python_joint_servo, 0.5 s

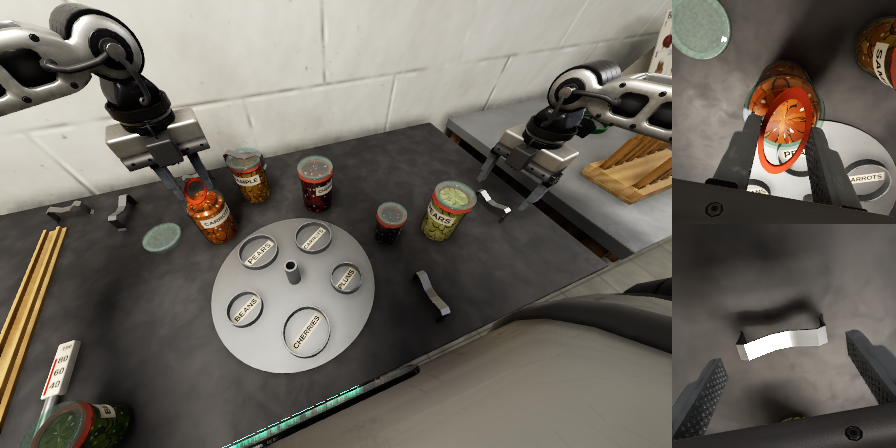R joints 102 94 -107 102 -92 85 89, 336 -502 71, 0 0 -100, -99 -15 0, 96. L joints 96 28 -92 86 -84 91 70, 488 108 139, 0 0 -100, 20 -98 0, 36. Torso joints 406. Base. Head -20 52. Camera 111 -26 422, 58 -21 -78, -34 -94 0
right.servo_j([1.776, 1.643, -1.861, 1.775, -1.603, 1.492, 1.559])
right.gripper.move(0.096)
left.servo_j([1.684, 0.486, -1.607, 1.507, -1.471, 1.592, 1.217])
left.gripper.move(0.036)
torso.move(0.406)
base.move(0.000, 0.000, 0.000)
head.move(-0.352, 0.901)

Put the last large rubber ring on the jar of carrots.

right.servo_j([1.699, 1.620, -1.916, 1.758, -1.623, 1.354, 1.569])
left.servo_j([1.656, 0.482, -1.621, 1.503, -1.493, 1.564, 1.215])
left.gripper.move(0.032)
